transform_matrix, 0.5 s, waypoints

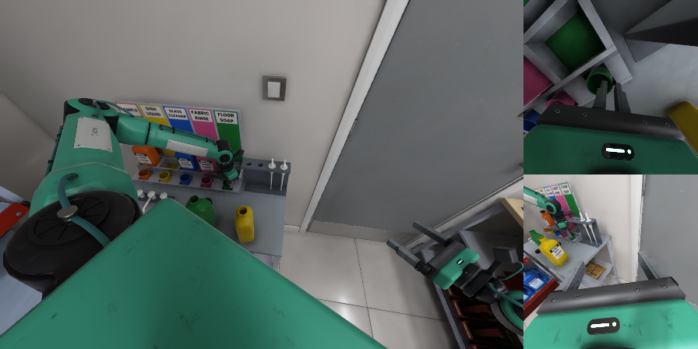R 499 -181 251, 47 83 -30, 87 -49 -1, 100. L 476 455 51, 1 0 -100, -30 -95 0, 14. Base. Camera 119 43 738, 54 35 -76, 55 -84 0
right matrix: 0.154 0.871 0.467 0.499 0.258 -0.492 0.831 -0.181 0.954 -0.007 -0.300 0.251; gripper: 0.100
left matrix: 0.953 -0.304 0.008 0.476 -0.304 -0.953 -0.002 0.455 0.008 0.000 -1.000 0.051; gripper: 0.014
base: 0.000 0.000 0.000

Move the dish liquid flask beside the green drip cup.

left matrix: 0.952 -0.305 0.007 0.475 -0.305 -0.952 -0.002 0.455 0.007 0.000 -1.000 0.064
